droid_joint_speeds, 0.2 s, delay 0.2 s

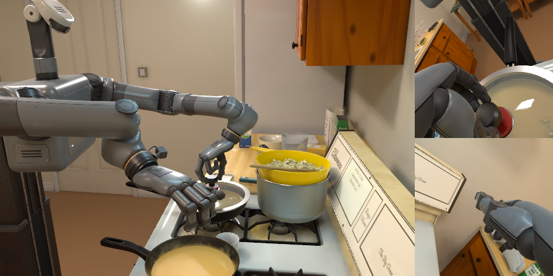R joints 110 121 -115 127 -143 62 -96, 504 -468 1164, 31 -26 -91, 71 -58 41, 0, tips 66 95 79, 27 81 104, 6 85 110, -16 79 105. L joints 69 32 -58 77 111 -104 -100, 525 39 1056, 0 -1 -100, 94 34 0, 32, tips 16 -22 123, 26 -72 124, 6 -70 124, -14 -42 56. Torso joints 770. Base. Camera 568 -1065 1507, -5 96 -28, 100 4 -3

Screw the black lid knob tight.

[0.00, 0.00, 0.00, -0.01, 0.00, -0.01, 0.00, 1.00, 0.000, 0.000, 0.000, 0.000, 0.000, 0.000, 0.000, 0.000, 0.000, 0.000, 0.000, 0.000, 0.00, -0.01, 0.00, -0.01, 0.00, 0.00, 0.00, 0.82, -0.005, 0.010, 0.000, 0.005, -0.005, 0.000, 0.000, -0.005, 0.000, 0.000, 0.000, 0.000, 0.000, 0.000, 0.000, 0.00]
